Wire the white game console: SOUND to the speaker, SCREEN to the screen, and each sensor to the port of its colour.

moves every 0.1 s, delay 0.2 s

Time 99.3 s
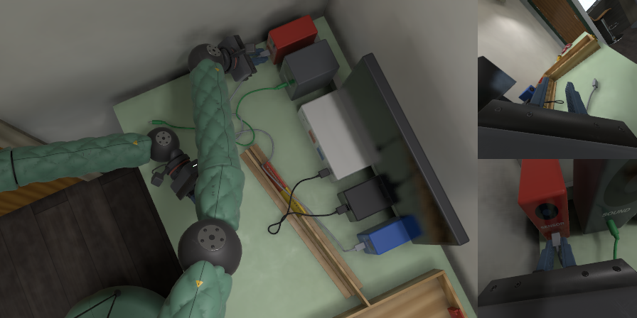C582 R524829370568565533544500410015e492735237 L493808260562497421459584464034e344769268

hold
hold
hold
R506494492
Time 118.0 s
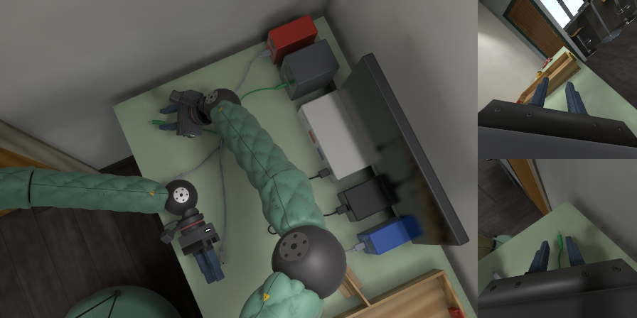C582 R456826323427568501502500600033e531704233 L493810220542502409450584479034e348779268

R495505500500501500500e493519500
R491512501500502499500e492529499
R489517501500503499500e491534498
R489517501500503500500e490533497
R491513500e489528499
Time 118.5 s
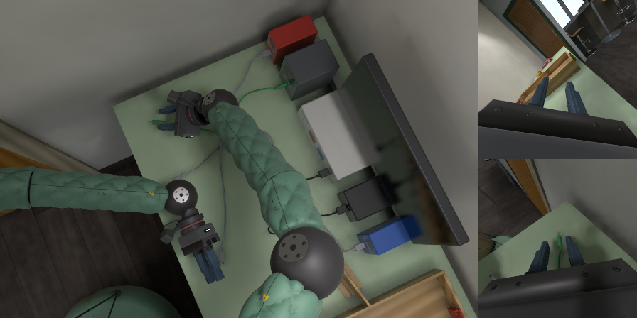C582 R454830324427568503504500600033e531710232 L493810220542502409450584479034e348779268

R493508500
R496504500
hold
hold
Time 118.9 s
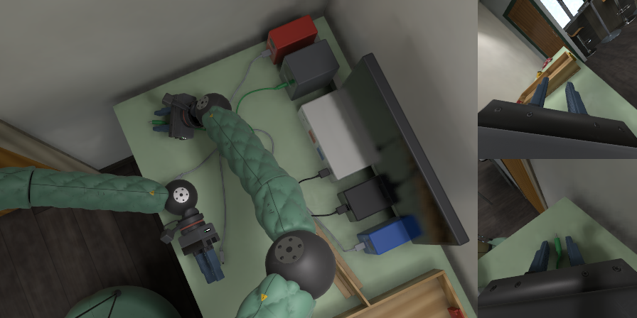C582 R450836324427568504506500600033e529716232 L493810220542502409450584479034e348779268

hold
R500498498501500500467
hold
hold
hold
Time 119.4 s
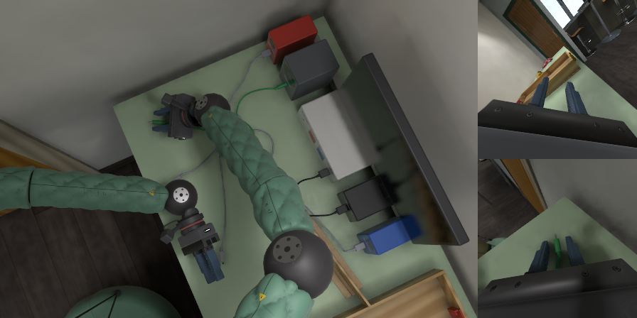C582 R450836324427568505506500600033e529716231 L493810221542502409450584479034e348779268

hold
hold
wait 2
R500489499500502500500
R501479500500504500500
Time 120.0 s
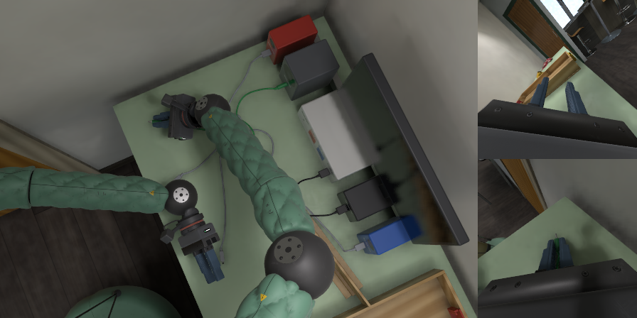C582 R450836324427568505506499600009e529716232 L493810221542502409450584479034e348779268

R503473501500508500500
R505473500500512500500
R507475500500516500500
R510477501500518500500e514482493
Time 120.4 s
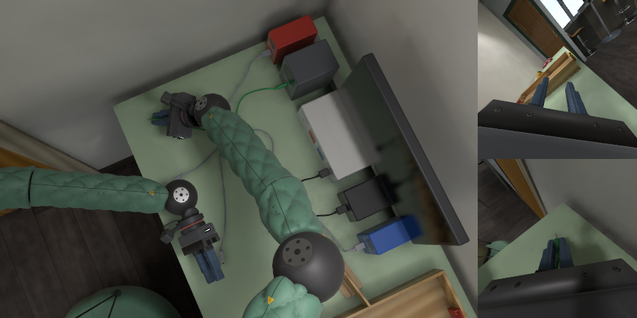C582 R451828325428568511514500599009e535708229 L493810221542502409450584479034e348779268

R512479502500519500500
R514480501500519500500
R516481500500519500500
R519483500500519500500
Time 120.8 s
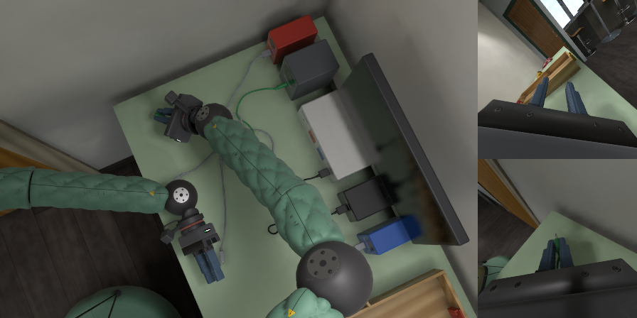C582 R455820325432568527537500593009e541699227 L493810220542502409450584479034e348779268

R521487499500519500500
R523489499500519500500
R525492499500520500500
R524493499500520500500
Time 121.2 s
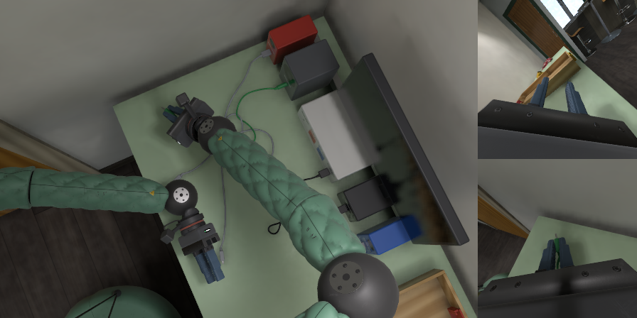C582 R464813326444568547564500577009e549689221 L493810220542502409450584479034e348779268

R524495499500519500500
R525496499500519499500
R525497498500519499500
R525497498500519500500e504504496
